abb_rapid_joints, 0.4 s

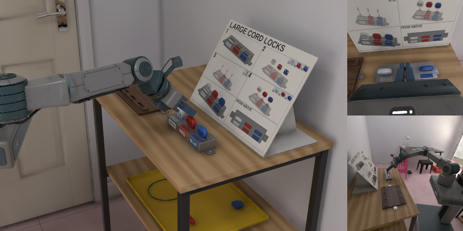R joints 68 81 88 110 76 -42 31, 673 -66 932, 68 27 -68, 38 -93 0, 4. Torso joints 503. Camera 520 -1349 1559, 7 89 -44, 100 -8 -1
MoveAbsJ [67.6,80.8,87.7,110.1,75.8,-41.9,30.6], vmax, fine, tool0;
g_MoveTo 4.0;
Set_torso [502.6];

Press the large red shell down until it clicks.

MoveAbsJ [67.1,82.0,85.9,110.0,73.5,-40.8,31.6], vmax, fine, tool0;
g_MoveTo 7.0;
